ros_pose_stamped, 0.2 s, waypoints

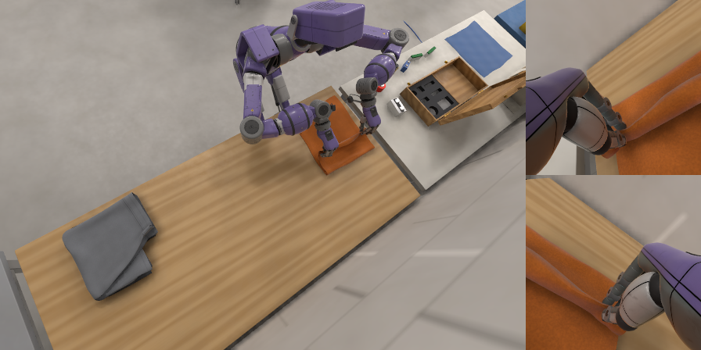R 547 -71 874, 19 0 -98, 98 -1 19, 0, tips 14 36 124, 20 51 126, 3 49 126, -12 47 121. L 549 157 874, 19 0 -98, -98 1 -19, 0, tips 16 -36 125, 23 -50 126, 5 -50 125, -12 -47 122. Base. Camera 718 -662 1868, -21 26 -94, 52 85 12
right_pose: {position: {x: 0.5467, y: -0.0709, z: 0.8739}, orientation: {x: 0.707, y: 0.700, z: 0.069, w: 0.069}}
right_gripper: {position: 0.0000}
right_thumb: {thumb_x: 0.0144, thumb_y: 0.0359, thumb_z: 0.1244}
right_index: {index_x: 0.0201, index_y: 0.0507, index_z: 0.1256}
right_middle: {middle_x: 0.0026, middle_y: 0.0487, middle_z: 0.1257}
right_ring: {ring_x: -0.0123, ring_y: 0.0472, ring_z: 0.1215}
left_pose: {position: {x: 0.5492, y: 0.1572, z: 0.8744}, orientation: {x: -0.701, y: 0.707, z: -0.069, w: 0.069}}
left_gripper: {position: 0.0000}
left_thumb: {thumb_x: 0.0157, thumb_y: -0.0356, thumb_z: 0.1249}
left_index: {index_x: 0.0230, index_y: -0.0502, index_z: 0.1257}
left_middle: {middle_x: 0.0045, middle_y: -0.0497, middle_z: 0.1253}
left_ring: {ring_x: -0.0124, ring_y: -0.0474, ring_z: 0.1219}
base: {forward: 0.0000, left: 0.0000, turn_left: 0.000}

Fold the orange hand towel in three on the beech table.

right_pose: {position: {x: 0.5336, y: -0.0698, z: 0.8616}, orientation: {x: 0.707, y: 0.700, z: 0.070, w: 0.070}}
right_thumb: {thumb_x: 0.0170, thumb_y: 0.0576, thumb_z: 0.1165}
right_index: {index_x: 0.0195, index_y: 0.0368, index_z: 0.1194}
right_middle: {middle_x: 0.0048, middle_y: 0.0422, middle_z: 0.1226}
left_pose: {position: {x: 0.5363, y: 0.1580, z: 0.8612}, orientation: {x: -0.700, y: 0.707, z: -0.071, w: 0.071}}
left_thumb: {thumb_x: 0.0168, thumb_y: -0.0586, thumb_z: 0.1161}
left_index: {index_x: 0.0195, index_y: -0.0362, index_z: 0.1203}
left_middle: {middle_x: 0.0049, middle_y: -0.0436, middle_z: 0.1222}
